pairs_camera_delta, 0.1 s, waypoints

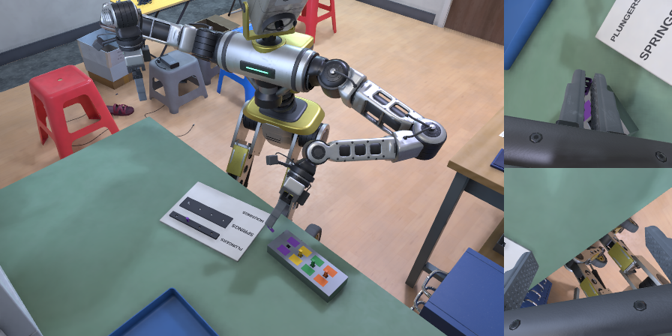R -325 -240 1175, 0 73 68, -31 -65 70, 110. L 47 135 1018, -54 84 0, 8 4 100, 8. Base. Camera 879, -1 -73 -68

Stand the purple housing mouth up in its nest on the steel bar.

R: position x=+0 y=+1 z=+0 rotation rx=-0.2 ry=-0.5 rz=-0.6 | L: position x=+12 y=+4 z=-4 rotation rx=+4.3 ry=-12.7 rz=+3.3 grip=-1 | base forward=+0 left=+0 turn_left=+0.0
